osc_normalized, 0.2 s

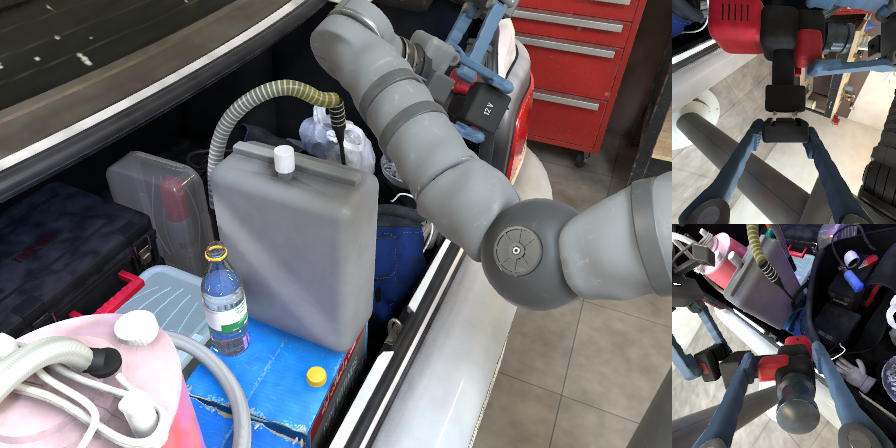R 426 -346 528, 35 53 -77, 46 -82 -35, 86. L 375 -197 537, -70 -49 -53, -39 -36 85, 62. Camera 440 584 922, 15 -77 -62, -98 -19 0

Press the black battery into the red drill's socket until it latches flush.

[0.000, 0.000, 0.000, 0.000, 0.000, 0.000, -0.13, -0.013, -0.033, -0.027, 0.000, 0.000, 0.000, 0.19]
